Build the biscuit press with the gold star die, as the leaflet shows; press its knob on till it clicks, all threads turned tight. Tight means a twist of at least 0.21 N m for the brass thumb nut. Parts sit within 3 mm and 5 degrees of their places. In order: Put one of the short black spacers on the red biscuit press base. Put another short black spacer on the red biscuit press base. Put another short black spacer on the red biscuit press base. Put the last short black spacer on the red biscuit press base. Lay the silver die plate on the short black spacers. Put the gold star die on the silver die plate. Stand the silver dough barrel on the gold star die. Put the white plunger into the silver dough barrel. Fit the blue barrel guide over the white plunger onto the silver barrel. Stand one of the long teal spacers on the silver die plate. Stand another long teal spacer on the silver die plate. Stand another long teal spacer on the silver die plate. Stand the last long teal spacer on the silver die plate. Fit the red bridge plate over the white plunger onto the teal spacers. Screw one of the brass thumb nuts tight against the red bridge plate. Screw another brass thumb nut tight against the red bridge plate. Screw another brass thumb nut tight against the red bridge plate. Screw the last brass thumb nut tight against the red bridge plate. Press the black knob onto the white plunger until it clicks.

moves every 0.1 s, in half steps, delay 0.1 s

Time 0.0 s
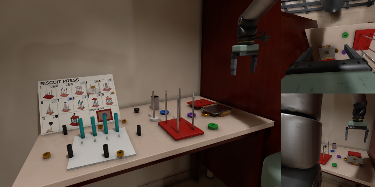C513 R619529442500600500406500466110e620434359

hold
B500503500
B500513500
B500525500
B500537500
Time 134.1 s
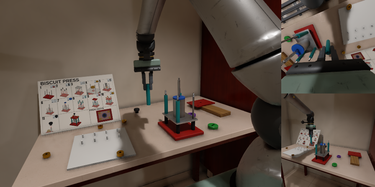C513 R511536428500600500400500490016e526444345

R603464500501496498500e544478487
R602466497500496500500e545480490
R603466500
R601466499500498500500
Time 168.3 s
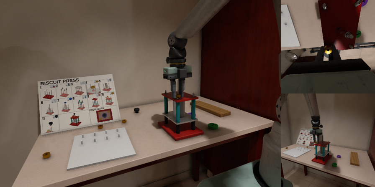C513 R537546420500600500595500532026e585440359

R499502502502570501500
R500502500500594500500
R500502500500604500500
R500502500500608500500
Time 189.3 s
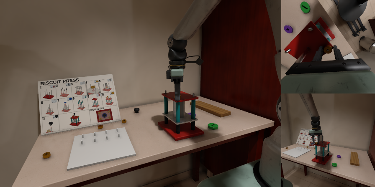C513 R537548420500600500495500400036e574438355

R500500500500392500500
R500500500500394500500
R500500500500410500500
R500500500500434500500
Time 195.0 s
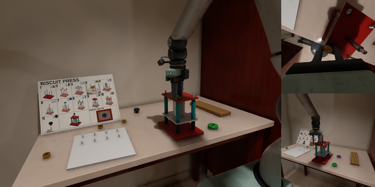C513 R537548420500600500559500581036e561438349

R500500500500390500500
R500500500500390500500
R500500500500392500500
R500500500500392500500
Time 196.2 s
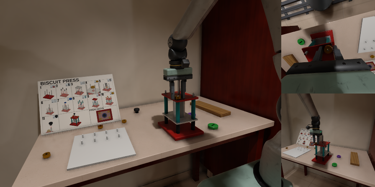C513 R537548420500600500405500470036e569438352

R500500500500390500500
R499500502498390499500
R498500499500392500500
R500500500500392500500
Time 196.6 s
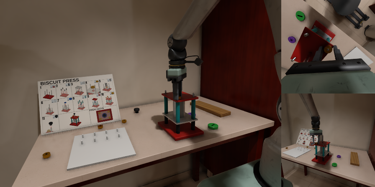C513 R537548420500600500458500409036e572438354

R502500501500390500500
R500500500500400500500
R500500500500416500500
R498500499500442500500
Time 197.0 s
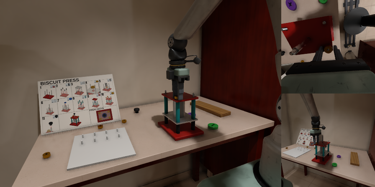C513 R538548420500600500540500408036e576438356

R500500500500474500500
hold
R500500500
R500500500500500500500
R500500500
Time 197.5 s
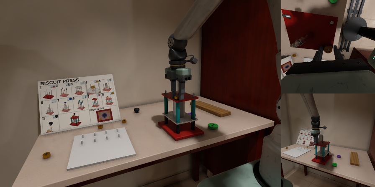C513 R537548420500600500551500414036e576438356

hold
hold
hold
R500502500
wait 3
R500500500500500500464
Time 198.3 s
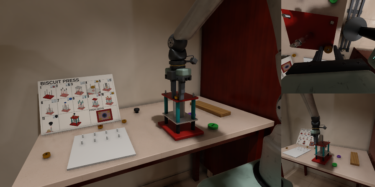C513 R537548420500600500551500414036e576439356

hold
hold
hold
R500500500500518500500
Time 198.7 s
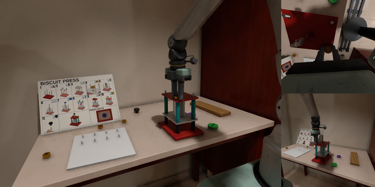C513 R537548420500600500551500414025e576439356

R500500500500548500500
R500500500500578500500
R500500500500598500500
R500500500500606500500
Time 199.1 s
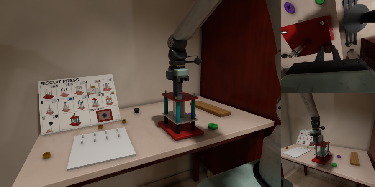C513 R537548420500600500509500400025e575438355

R500500500500608500500
R500500500500608500500
R500500500500608500500
R500500500500610500500
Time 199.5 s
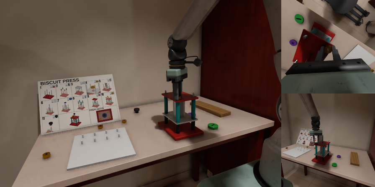C513 R537548420500600500433500425025e571438354

R500500500500610500500
R500500500500610500500
R498500499500610500500
R498500499500608500500
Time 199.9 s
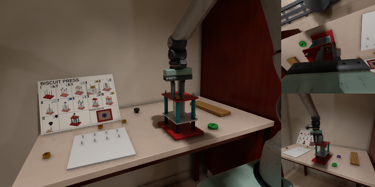C513 R538548420500600500400500500025e568438353

R498500499500608500500
R498500499500610500500
R498500499500610500500
R498500499500602500500
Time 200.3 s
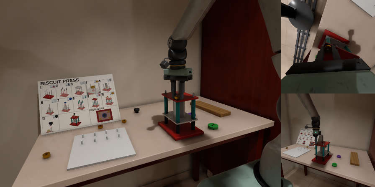C513 R538548420500600499441501581025e565438351

R498500499500588500500
R498498499500572500500
R498498499500558500500
R498498499500550500500
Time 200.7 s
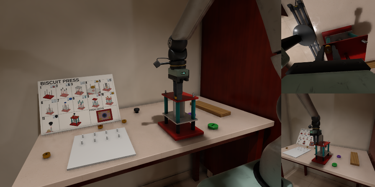C513 R538548420500600500493500600025e563438351

R498498499500546500500
R498498499500536500500
R498498499500518500500
hold
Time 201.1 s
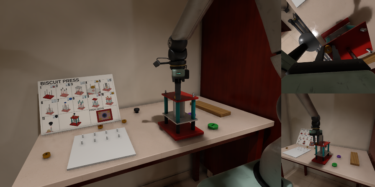C513 R538548420500600500517500599025e562438350

hold
R498498499500502500515
hold
hold
hold
